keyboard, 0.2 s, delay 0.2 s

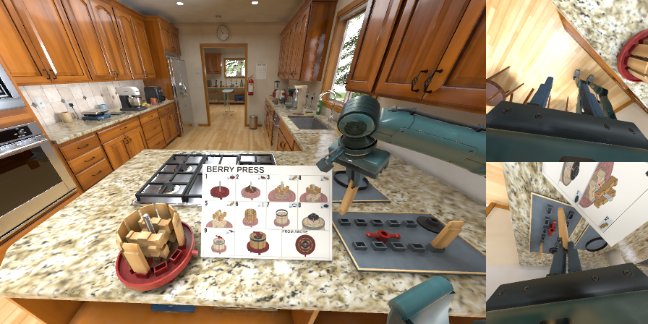R 307 257 367, 41 88 24, -52 0 86, 6. L -512 256 106, -1 100 -2, 89 2 45, 52. Base. Camera 526, 0 48 88, 100 0 0

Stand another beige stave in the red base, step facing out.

R> a55 r1 s9 q7 x6
